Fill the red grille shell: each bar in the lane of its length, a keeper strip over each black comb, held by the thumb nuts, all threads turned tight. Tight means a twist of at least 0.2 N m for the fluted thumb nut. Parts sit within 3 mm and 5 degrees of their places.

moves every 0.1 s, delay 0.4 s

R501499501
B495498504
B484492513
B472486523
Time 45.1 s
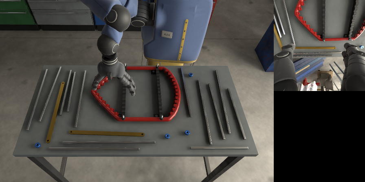C554 R479694396500600501600500490152t500408677i515590678m485590678e422595490

B466483528
R501497503 B469485526
B480491516
hold
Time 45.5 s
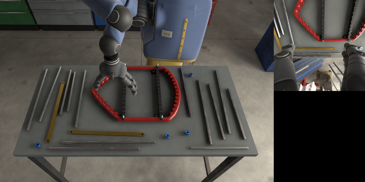C554 R481694398500600501600500493152t500408677i515590678m485590678e422595491

hold
hold
hold
hold
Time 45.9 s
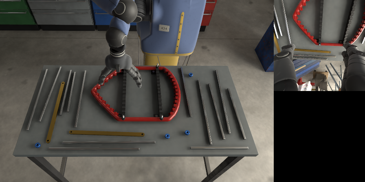C554 R486693405500600500600500499152t500408677i515590678m485590678e422595493

hold
hold
hold
hold
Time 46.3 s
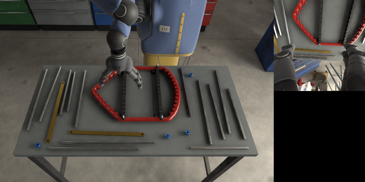C554 R486694404500600501600500499152t500408677i515590678m485590678e422595493

hold
Re496500498
Re496498497
R501499501e495496496
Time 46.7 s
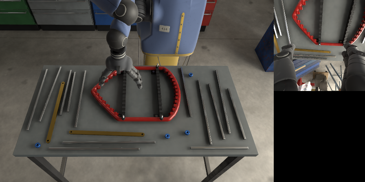C554 R486694404500600501600500499152t500408677i515590678m485590678e422595493

Re495496496
Re494495495
Re494494494
Re494493494
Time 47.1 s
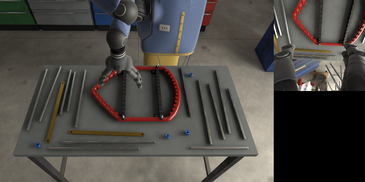C554 R486694404500600501600500499152t500408677i515590678m485590678e421594493

Re494493494
Re493492493
R501499501e493491493
Re493491493
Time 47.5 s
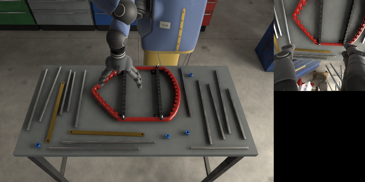C554 R486694404500600501600500499152t500408677i515590678m485590678e420591491

Re494491493
Re494491493
Re494492492
Re494492492
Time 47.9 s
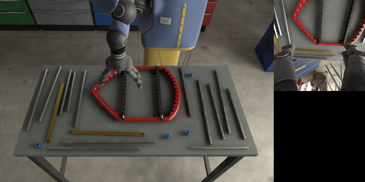C554 R486694404500600501600500499152t500408677i515590678m485590678e418586489

Re494491493
Re495491492
Re495491492
Re495490492
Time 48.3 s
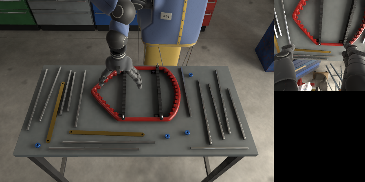C554 R486694404500600501600500499152t500408677i515590678m485590678e417582486

Re495490492
Re495490492
Re496490492
Re496490492
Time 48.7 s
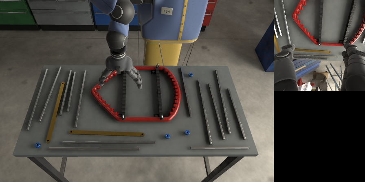C554 R486694404500600501600500499152t500408677i515590678m485590678e416577482

R501498501e496491492
Re496492493
Re497494494
Re497496496
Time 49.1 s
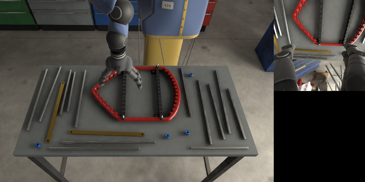C554 R486694404500600501600500499152t500408677i515590678m485590678e415571479

Re497497496
hold
Re498499498
hold
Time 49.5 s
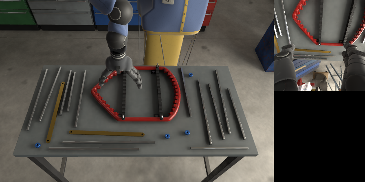C554 R486694404500600501600500499152t500408677i515590678m485590678e414567476

hold
hold
hold
hold
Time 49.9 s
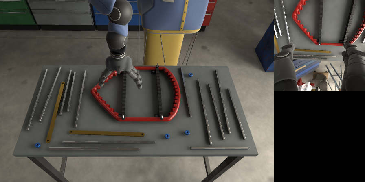C554 R486694404500600501600500499152t500408677i515590678m485590678e414565475

Re498501498
hold
Re498499497
Re498499496
Re498497496
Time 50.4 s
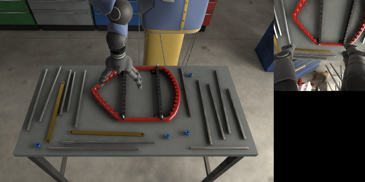C554 R486694404500600501600500499152t500408677i515590678m485590678e414565475

Re498497495
Re498496494
R501499501e498495493
Re498494493
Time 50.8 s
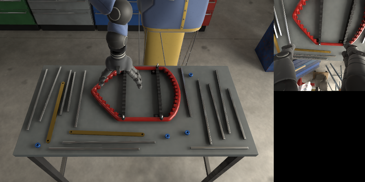C554 R486694404500600501600500499152t500408677i515590678m485590678e414564474

R501499501e498493492
Re498493492
Re498493492
Re498493492
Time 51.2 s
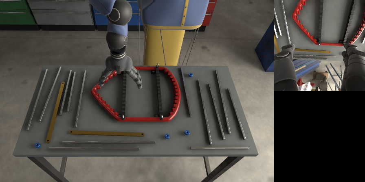C554 R486694404500600501600500499152t500408677i515590678m485590678e414561471

Re498493492
Re498493492
Re498494492
Re498494492
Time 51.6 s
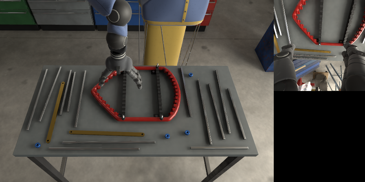C554 R486694404500600501600500499152t500408677i515590678m485590678e414557468

Re498493492
Re499492491
Re499492491
Re499493491
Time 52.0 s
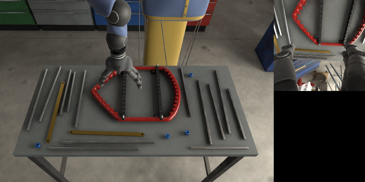C554 R486694404500600501600500499152t500408677i515590678m485590678e414553464

Re499493492
Re499493492
Re500493492
Re500493492
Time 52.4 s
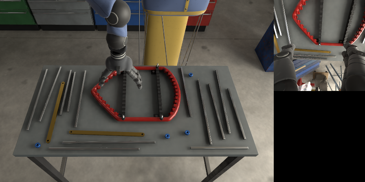C554 R486694404500600501600500499152t500408677i515590678m485590678e414548461

Re500494492
Re500494493
R502498501e500496494
Re499497496
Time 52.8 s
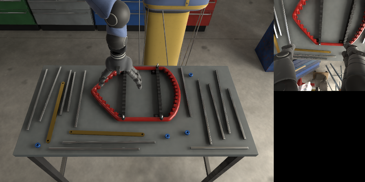C554 R486694404500600501600500499152t500408677i515590678m485590678e415544457

Re499498497
Re498499498
R501497501
hold
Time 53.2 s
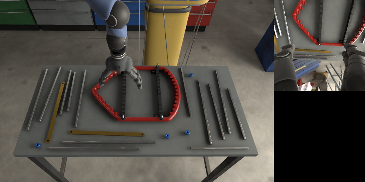C554 R486694404500600501600500499152t500408677i515590678m485590678e416541454

hold
hold
R503499500t500501500i500499500m500499500
R512501496500496500500t500509500i500491500m500491500e502510492
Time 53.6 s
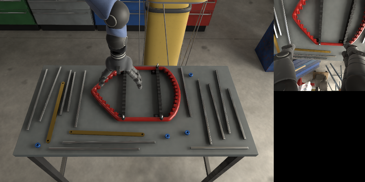C554 R486694404500600501600500499152t500408677i515590678m485590678e416540452

R523503492500492500500t500512500i500488500m500488500e505521485
R534506486500488500500t500511499i500489499m500489499e510533478
R542509482499485500500t500508499i500490499m500490499e514543474
R547510480499483500500t500506500i500489500m500489500e518546472
R550510480499482500500t500506500i500488500m500488500e528533470
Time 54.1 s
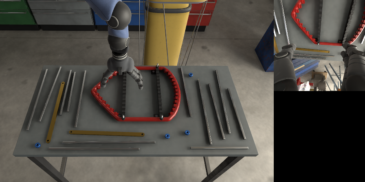C554 R489694403500600501600500503146t500414677i515584679m485584679e417541451

R551510480499482500500t500507500i500488500m500488500
R552509479499482500500t500508500i500488500m500488500
R551510479499481500500t500508500i500488500m500488500e547507472
R550510479499481500500t500508500i500488500m500488500e549507474
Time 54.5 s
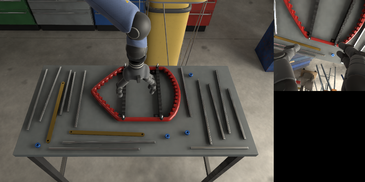C554 R507699395500600501597500525121t500425677i515569678m485569678e423556440

R550510478499482500500t500509500i500488500m500488500e549508476
R549510479499482500500t500509500i500488500m500488500e550510478
R550510479499482500500t500510500i500488500m500488500e549508481
R550511479499482499500t500509500i500488500m500488500e551510483
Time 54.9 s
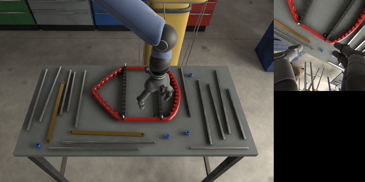C554 R528704386500600501586500551096t500435677i515554678m485554678e442561427

R551510479499482499500t500511500i500488500m500488500e552510485
R550510479499482500500t500512500i500488500m500488500e553511487
R550510479499482500500t500512500i500488500m500488500e554512489
R550510479499482500500t500512500i500488500m500488500e556514491
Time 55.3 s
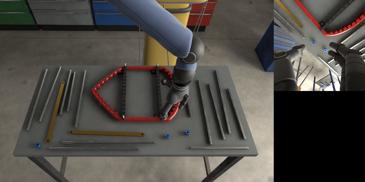C554 R549709376499600501570500572070t500447677i515539678m485539678e464564418

R550509479499481500500t500512500i500495500m500495500e555512494
R550510479499481500500t500512500i500495500m500495500e559515496
R550511479499482500500t500512500e555522498
R550512479499482499500t500503499i500496499m500496499e552530500
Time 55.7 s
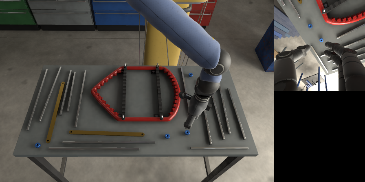C554 R570714367499600501548499588041t500461677i515525678m485525678e487567412

R549515479498482499500t500510496i500490497m500490497e553533503
R545519480498484500500t500502500i500499500m500499500e552541504
R534528486498488500500t500508498i500496498m500496498e539552505
R521537492499492500500t500499502i500505502m500505502e529552508
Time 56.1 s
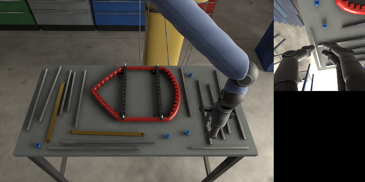C554 R591719357499600501523499597020t500476677i515519678m485519678e512573411

R508536497t500500501i500504501m500504501e518544507
R502526500e508534506
R498514501e501521504
R499505502e502512502
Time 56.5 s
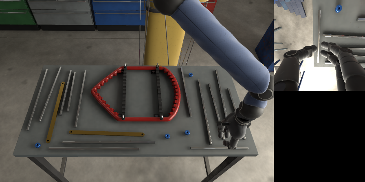C554 R608729350500600501502499600009t500482675i515514676m485514676e531589412

Re502505502
hold
hold
hold
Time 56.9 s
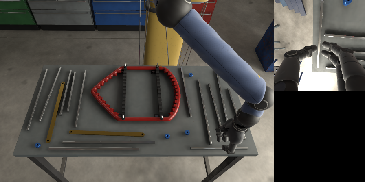C554 R609739349500600500500500600015t500481676i515518678m485518678e536602414

R500498502
hold
hold
hold
R501508502
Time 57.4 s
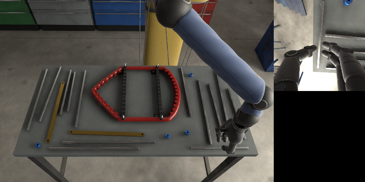C554 R609739349500600500500500600015t500481676i515518678m485518678e535603414

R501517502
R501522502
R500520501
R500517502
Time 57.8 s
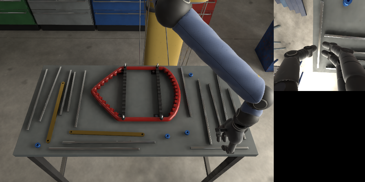C554 R609739349500600500500500600015t500481676i515518678m485518678e535602414

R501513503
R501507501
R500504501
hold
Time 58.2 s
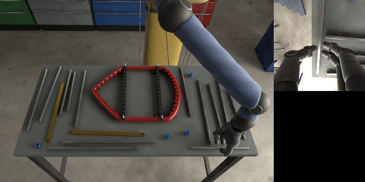C554 R609748349500600500500500600015t500481676i515518678m485518678e538609416

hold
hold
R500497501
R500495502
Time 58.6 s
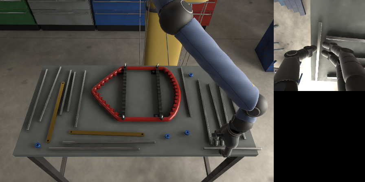C554 R609752349500600500500500600015t500480676i515518678m485518678e539612417

R500491502
R502487502
R508480501
R516476500
R528482500
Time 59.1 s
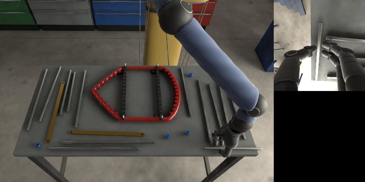C554 R609751349500600500500500600015t500480676i515518678m485518678e539612416

R536493500500501500500
R534501501
R524504501500501500500e536522518
R512502501
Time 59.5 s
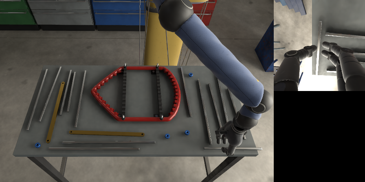C554 R612744349500600500500500600015t500480676i515518678m485518678e540607416

hold
hold
hold
hold
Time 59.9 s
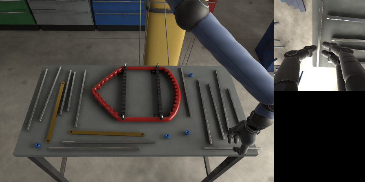C554 R625743349500600500501500600015t500481676i515518678m485518678e555612421

hold
hold
hold
hold
